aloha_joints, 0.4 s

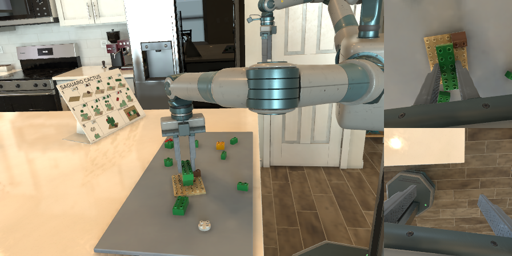R joints -12 127 24 116 -54 81 -145, 446 -404 277, 0 0 -100, 0 -100 0, 128. L joints 111 63 -115 103 -82 82 -24, 568 426 77, 0 0 -100, -88 -47 0, 30. Torso joints 711. Base. Camera 200 1246 537, 36 -87 -35, -93 -36 -7
[1.937, 1.094, -2.008, 1.806, -1.437, 1.427, -0.416, 0.24, -0.209, 2.213, 0.410, 2.029, -0.943, 1.420, -2.530, 1.00, 0.711, 0.000, 0.000, 0.000]

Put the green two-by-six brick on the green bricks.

[1.939, 1.096, -2.005, 1.812, -1.437, 1.431, -0.411, 0.39, -0.204, 2.211, 0.410, 2.030, -0.942, 1.423, -2.529, 1.00, 0.711, 0.000, 0.000, 0.000]
